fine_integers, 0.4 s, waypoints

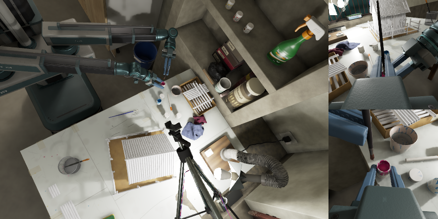R 493 576 21, 40 65 -64, 85 -52 -1, 29. L 467 597 116, 77 -59 -24, -61 -79 0, 6. Camera 810 118 1075, -15 34 -93, 52 83 22
49273,57585,2079,-22030,-12278,-10209,2871,46713,59720,11592,20855,-7179,16324,579

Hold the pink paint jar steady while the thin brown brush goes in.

49243,57601,2091,-22032,-12282,-10203,2328,47915,58448,10988,21083,-7227,16074,0
